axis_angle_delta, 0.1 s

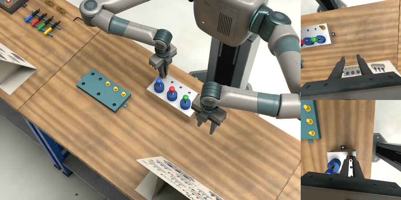R 385 -107 87, 0 0 -100, -99 17 0, 12. L 553 241 212, 0 1 -100, 0 100 1, 48. Base. Camera 1227 569 1701, -37 -34 -86, -62 78 -4

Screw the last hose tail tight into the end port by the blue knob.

right position: -0.1 -0.1 0.0; rotation: 0.00 0.00 -1.00 35.5; gripper: 0.8
left position: -0.1 0.0 0.0; rotation: 0.81 -0.58 0.11 0.1
base: 0.0 0.0 0.0
